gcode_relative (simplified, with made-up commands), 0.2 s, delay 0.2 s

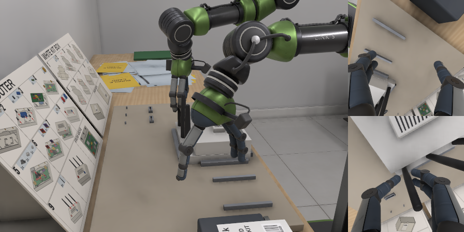R 528 -88 103, 6 14 -99, 38 91 15, 22, tips 0 -20 145, 12 19 146, -12 19 147. L 511 257 108, 0 0 -100, 91 42 0, 122, tips 0 70 145, 12 -69 146, -12 -69 146. Base. Camera 643 804 435, -10 -92 -38, -99 11 -1

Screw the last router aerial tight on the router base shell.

T1 G91 G1 X-0.8 Y-0.3 Z0.4 A-0.1 B0.1 C-0.4 S17.5
T1 M100 (thumb) 0.0 3.5 -0.8
T1 M100 (index) 0.0 -3.6 0.3
T1 M100 (middle) 0.0 -4.6 0.0
T2 G91 G1 X0.0 Y0.0 Z0.0 A0.0 B0.0 C0.0 S122.1
